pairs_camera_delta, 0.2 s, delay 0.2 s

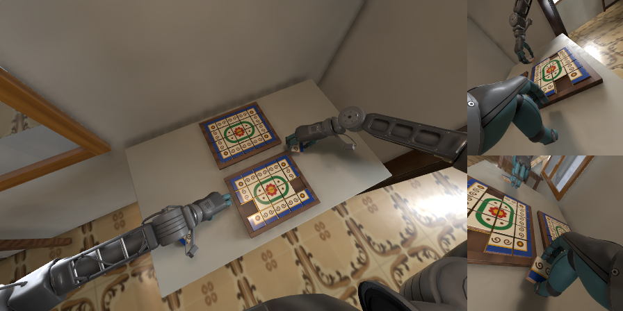R 264 -40 748, -6 35 93, -100 -9 -3, 46, tips 15 16 124, 24 77 125, 6 77 125, -10 42 58. L -52 191 650, 7 33 94, -79 60 -15, 58, tips 15 -10 124, 24 -83 126, 6 -83 126, -10 -40 66. Base. Head -19 67. Camera 733, 0 -39 -92

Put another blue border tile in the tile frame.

R: position x=-3 y=+80 z=-33 rotation rx=+0.7 ry=-8.1 rz=-14.3 grip=-15 thumb thumb_x=+1 thumb_y=+7 thumb_z=-1 index index_x=+0 index_y=-4 index_z=-1 middle middle_x=+0 middle_y=-4 middle_z=-1 ring ring_x=+0 ring_y=-1 ring_z=+1 | L: position x=-74 y=+42 z=-16 rotation rx=-1.7 ry=-4.9 rz=-6.0 grip=+1 thumb thumb_x=+0 thumb_y=+0 thumb_z=+0 index index_x=+0 index_y=+0 index_z=+0 middle middle_x=+0 middle_y=+0 middle_z=+0 ring ring_x=+0 ring_y=+0 ring_z=+0 | base forward=+0 left=+0 turn_left=+0.0
